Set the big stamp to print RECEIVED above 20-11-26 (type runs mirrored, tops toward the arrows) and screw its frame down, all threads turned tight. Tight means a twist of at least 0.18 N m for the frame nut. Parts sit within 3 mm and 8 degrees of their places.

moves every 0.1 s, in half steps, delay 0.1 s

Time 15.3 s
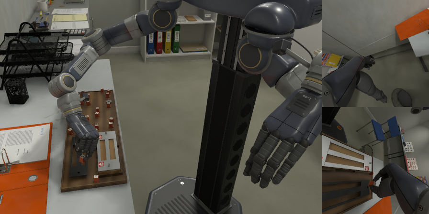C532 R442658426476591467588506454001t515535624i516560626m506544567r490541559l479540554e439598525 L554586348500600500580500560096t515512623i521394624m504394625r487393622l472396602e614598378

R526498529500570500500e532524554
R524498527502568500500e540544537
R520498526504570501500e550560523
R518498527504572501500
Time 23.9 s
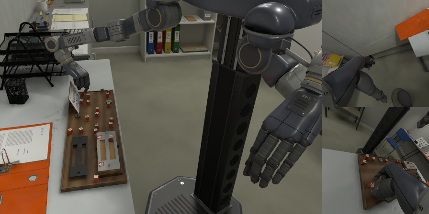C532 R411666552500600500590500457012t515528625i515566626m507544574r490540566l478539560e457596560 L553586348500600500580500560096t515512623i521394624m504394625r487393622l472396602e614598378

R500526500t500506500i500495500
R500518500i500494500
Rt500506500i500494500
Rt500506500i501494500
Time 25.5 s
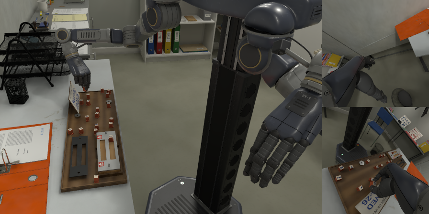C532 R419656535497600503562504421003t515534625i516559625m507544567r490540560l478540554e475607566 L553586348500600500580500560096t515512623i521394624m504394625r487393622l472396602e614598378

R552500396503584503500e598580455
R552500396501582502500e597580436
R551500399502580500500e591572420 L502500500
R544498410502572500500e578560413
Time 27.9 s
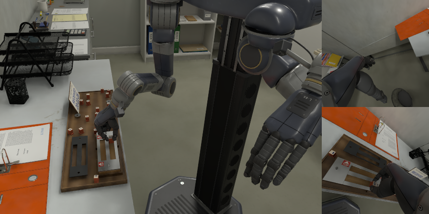C532 R459662455517599504401516504002t515534625i516559625m507544566r490541559l478540554e507639517 L554586347500600500580500560096t515512623i521394624m504394625r487393622l472396602e614598378

hold
R499500504
hold
hold
R500502502500494500500
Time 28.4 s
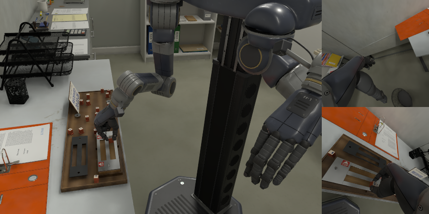C532 R459662455517599504401517504002t515534625i516559625m507544566r490541559l478540554e507639517 L554586347500600500580500560096t515512623i521394624m504394625r487393622l472396602e614598378

R500506500498484500500
R500506500498484500500
R498504501
R497502503500498502500
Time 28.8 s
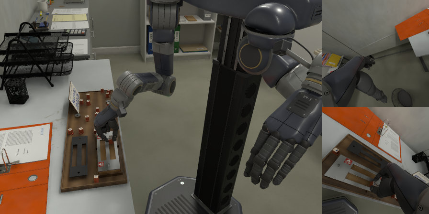C532 R459663455517599505402517495002t515534625i516559625m507544566r490541559l478540554e507639519 L554586347500600500580500560096t515512623i521394624m504394625r487393622l472396602e614598378

R500502502
R503504505497500512500
R508506510494500525500
R508504510494500525500
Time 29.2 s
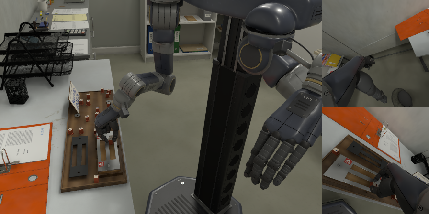C532 R459664455510599504401510495003t515534625i516558625m507544566r490541559l478540554e507639522 L554586347500600500580500560096t515512623i521394624m504394625r487393622l472396602e614598378

R505500505
hold
hold
hold
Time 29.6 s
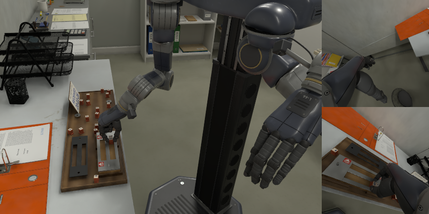C532 R459665456502600501400502495003t515534625i516559625m507544566r490541559l478540554e506638529 L554586347500600500580500560096t515512623i521394624m504394625r487393622l472396602e614598378

Ri501495499r500501500
Rt500503499i501498499
Rt500499500i500500499r500499500
Rt500498500i500501500r500499500
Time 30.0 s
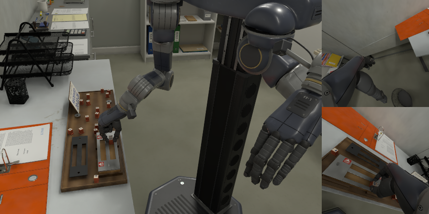C532 R459664456502600501400502495003t515534625i516559626m507544566r490541559l478540554e506638529 L554586347500600500580500560096t515512623i521394624m504394625r487393622l472396602e614598378

Rt500497500i499503500
Rt500496500i499504500
hold
Rt500498500m500499503r500500502l500499502
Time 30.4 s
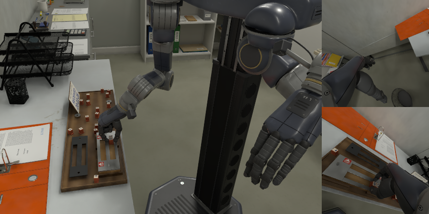C532 R459665456502600501400502495008t515530625i515562625m507544566r490540559l478540554e506638529 L554586347500600500580500560096t515512623i521394624m504394625r487393622l472396602e614598378

Rm500499505l501498503
R500490502i500501500m499500505
R500476502m499500505r500500502l501499502
R497472487500514500500m500500502r500500502l500500502
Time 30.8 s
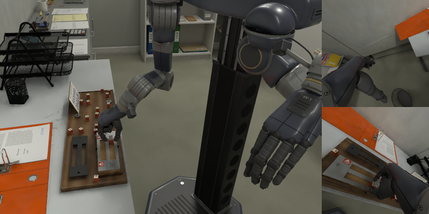C532 R459663456502600501400502495010t515529625i515564625m506543571r490540561l479539557e506638528 L554586347500600500580500560096t515512623i521394624m504394625r487393622l472396602e614598378

R495478464500534502500i500501500m500500502
R493486440500554502500m500500502r500500502
R490492425500566500500r500500502l500500501
R490496419500572500500l500500501
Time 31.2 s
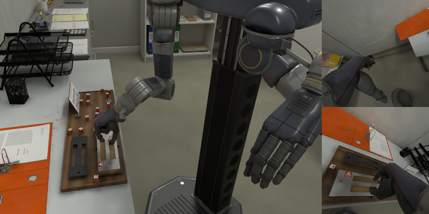C532 R458659446501600501403501525011t515529625i515565625m506543574r491540564l479539558e507640511 L554586348500600500580500560096t515512623i521394624m504394625r487393622l472396602e614598378

R490498417500572502500r500500502e509462352
R488498418500572502500e508444357
R490498419500572502500e507424359
R488504425500568502500e507410370
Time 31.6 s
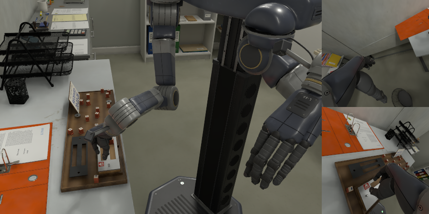C532 R455659427501600500431500573011t515529625i515566625m506543574r491540566l479539559e508632478 L554586347500600500580500560096t515512623i521394624m504394625r487393622l472396602e614598378

R493516432500560502500e496404387
R498524452498542501500e483430428
R502530478498520500500
R500524498
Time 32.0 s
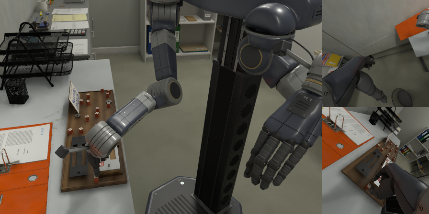C532 R454663414500600500464500593011t515529625i515566625m506543574r491540566l479539559e507613454 L554586347500600500580500560096t515512623i521394624m504394625r487393622l472396602e614598378

hold
R501502502
hold
hold
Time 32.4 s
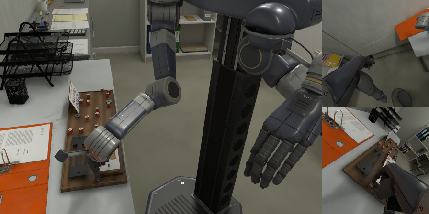C532 R454665414500600500465500594011t515529625i515566625m506543574r491540566l479539559e506612454 L554586348500600500580500560096t515512623i521394624m504394625r487393622l472396602e614598378

R500508502
R500522502t500502500
R500524502t500506500i500496500
hold
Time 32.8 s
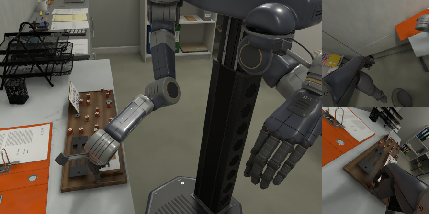C532 R454668413500600500465500594010t515529625i515566625m506543574r491540566l479539559e505613454 L554586347500600500580500560096t515512623i521394624m504394625r487393622l472396602e614598378

Rt500506499i500496500
Rt500506500i501494500
Rt500505500i501494500
Ri501493500
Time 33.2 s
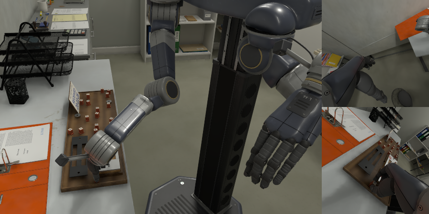C532 R454668414500600500465500594002t515536625i515564626m506543574r491540566l479539559e505612454 L554586348500600500580500560096t515512623i521394624m504394625r487393622l472396602e614598378

Rt500502499i501495499
Rt500505498i501491497m500500497r500500498l500501498
R501496502498500500500t501506498r500500497l501500497
R501478502t501505498m500500497l501501497
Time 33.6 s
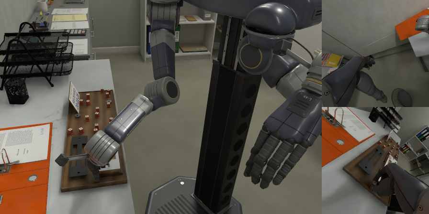C532 R454668414500600500465500594001t515537624i515563626m506543573r491540565l478539558e505612454 L554586348500600500580500560096t515512623i521394624m504394625r487393622l472396602e614598378

R502456509498490500500i501494498m500500497r500500497l501501498
R503444521496474501500t501504499i501496499m500500497l500501498
R508458539494454499500m500500497r499501498e551548550
R510480556494434499500t501505498e556564580
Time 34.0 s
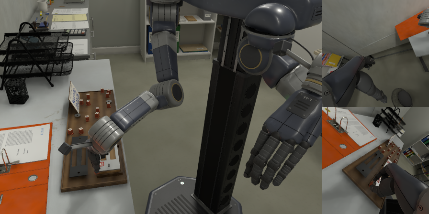C532 R454659416500600498452502588001t515536625i516561626m506544570r491540562l479540555e509616457 L554586347500600500580500560096t515512623i521394624m504394625r487393622l472396602e614598378

R508494564494422499500t501506498
R508498564495420497500t501507498m500500499r500501499
R509498562495420495500i500495498
R509496562495420495500m500500498r500501498l500500499
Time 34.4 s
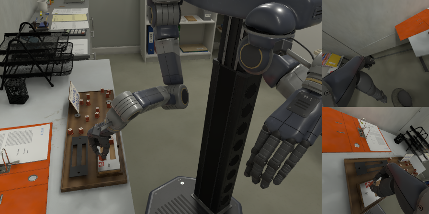C532 R457658429505600495412507547001t515537624i516562626m506544568r490541561l479540555e517631479 L554586348500600500580500560096t515512623i521394624m504394625r487393622l472396602e614598378

R509496562496420493500
R507498560498420491500i501494499
R508500558500424492500
R508504556500428492500
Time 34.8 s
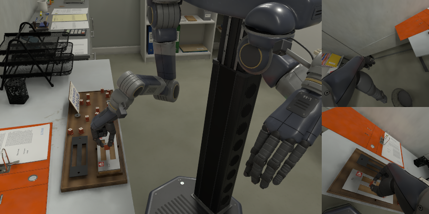C532 R459658442513599498402513487001t515537624i515562626m507544566r490542559l478540554e510639506 L554586348500600500580500560096t515512623i521394624m504394625r487393622l472396602e614598378

R507514545500444494500
R504524532499468496500
R501522519499488498500
Rt500504499i500496499
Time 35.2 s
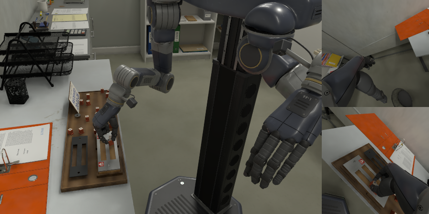C532 R460661451517599504413517454001t515537624i516562626m507544566r490542559l478540554e505638525 L554586348500600500580500560096t515512623i521394624m504394625r487393622l472396602e614598378

R501502502500500500500m500500501r500500501
Rl501500501
hold
R501500502499512506500
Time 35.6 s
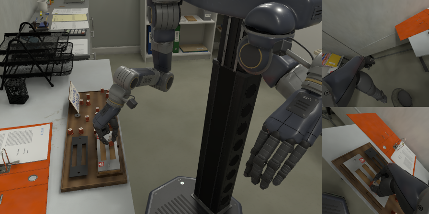C532 R460662451517599504413517454001t515537624i515562626m507543567r490542560l479540554e505638527 L554586347500600500580500560096t515512623i521394624m504394625r487393622l472396602e614598378

R505502503499532518500
R506504501499534518500
R500504500
R498502501500504502500
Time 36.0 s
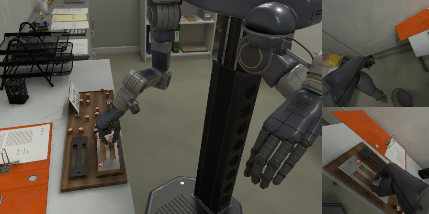C532 R460663451507600501405507471001t515537624i515562626m507543567r490542560l479540555e503637530 L554586348500600500580500560096t515512623i521394624m504394625r487393622l472396602e614598378

R499502504499500504500
R504506507499500512500
R508506510495500526500
R508504508494500523500
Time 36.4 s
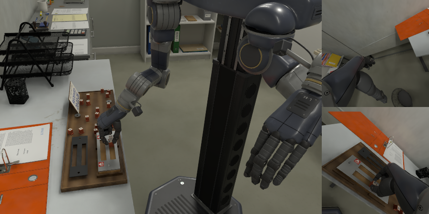C532 R460664451500600500404500472001t515536624i515562626m507543567r490542560l479540555e502637532 L554586347500600500580500560096t515512623i521394624m504394625r487393622l472396602e614598378

R504504507497500512500
Rt501506498m500500501
hold
Rt501505499
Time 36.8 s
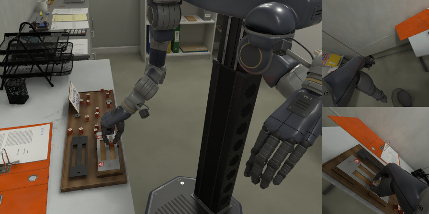C532 R461664452492600498405492471001t515537624i515562626m507543567r490542560l479540555e498635537 L554586347500600500580500560096t515512623i521394624m504394625r487393622l472396602e614598378

Rt500502500i500498500
Rt500499500i500501500m500500499
Rt500498500i500502500
Rt500497500i500503500
Rt500496500i500504500
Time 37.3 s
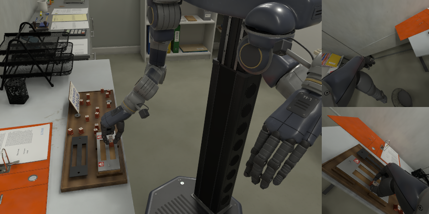C532 R461664452492600498405492471003t515535625i515563626m507543567r490542560l479540555e498635537 L554586347500600500580500560096t515512623i521394624m504394625r487393622l472396602e614598378

R500498502i500502500
Rt500496500m500500502r500500502l500500502
Ri500499500m500501504r500498503
Rr500498503
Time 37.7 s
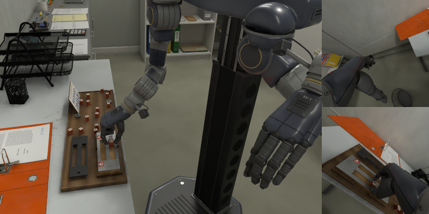C532 R461664452492600498405492471008t515531625i515566626m507543567r490542561l479540555e498635537 L554586347500600500580500560096t515512623i521394624m504394625r487393622l472396602e614598378

Rm499501504r500499503l500500502
R501490502
R501474502r500500502l500500502
R494472525498510500500m500500502
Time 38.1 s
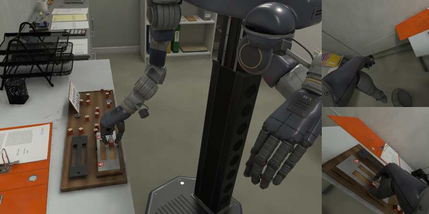C532 R461663452492600498405492471010t515530625i515565626m506544572r490540564l478540558e499635537 L554586347500600500580500560096t515512623i521394624m504394625r487393622l472396602e614598378

R484480562499528498500i500499500r500500501
R477490591500542498500t500499500i499500500l500499501e495482544
R473496607500550498500m500499501e497476553
R471500614500552498500t500499500e511474554
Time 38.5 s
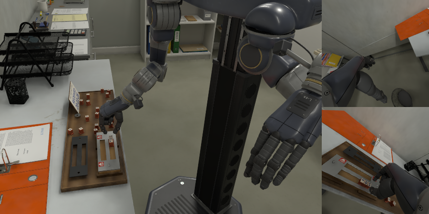C532 R458659464493600499401493490010t515530625i515565626m506544574r490540566l478540559e499633542 L554586347500600500580500560096t515512623i521394624m504394625r487393622l472396602e614598378

R470500616500554498500e524476550
R470500616501554496500l501500500e533476541
R471500614499554496500e539478535
R471500614499554498500e544482524
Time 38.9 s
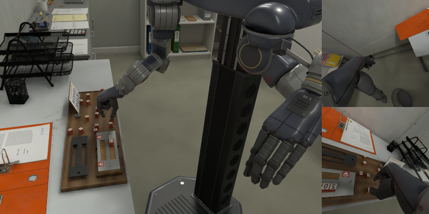C532 R451659489495600501405495530010t515529625i515565626m506543575r490540566l478539560e503627553 L554586348500600500580500560096t515512623i521394624m504394625r487393622l472396602e614598378

R471500614500552498500e546490512
R471500614500552498500e546496499
R471500614500554498500e540504488
R471500614499554498500e529512476
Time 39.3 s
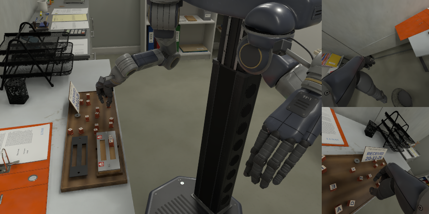C532 R445659514498600502424497565010t515529625i515565626m506543575r490540566l479539559e513624557 L554586348500600500580500560096t515512623i521394624m504394625r487393622l472396602e614598378

R471500614498552500500e517520467
R469500614500552500500e502526459
R468498616500552500500e482528456
R473506607498550500500e470524465
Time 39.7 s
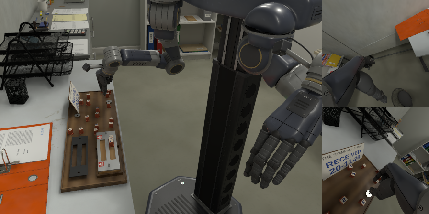C532 R438659539499600501457499590010t515529625i515565626m506543575r490540566l479539559e517628550 L554586348500600500580500560096t515512623i521394624m504394625r487393622l472396602e614598378

R476516595500544500500e464516480
R483526566500530500500
R492532531502514500500
R498524508
